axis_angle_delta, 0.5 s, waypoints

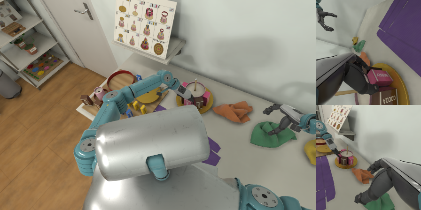R 421 -319 295, -7 42 -90, 99 17 0, 81, tips 15 -2 124, 21 95 126, 4 95 125. L 580 57 120, 35 -8 -93, 27 96 2, 35, tips 15 -12 124, 15 -81 125, 6 -44 74. Base. Camera -28 -77 990, 50 27 -83, 32 -94 -12

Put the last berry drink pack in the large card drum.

right position: 0.0 0.0 0.0; gripper: 8.2; thumb: 0.0 0.0 0.0; middle: 0.0 0.0 0.0
left position: -7.6 17.0 1.7; rotation: 0.01 0.54 0.84 4.8; gripper: 3.5; thumb: 0.0 0.0 0.0; middle: 0.0 0.0 0.0
base: 0.0 0.0 0.0
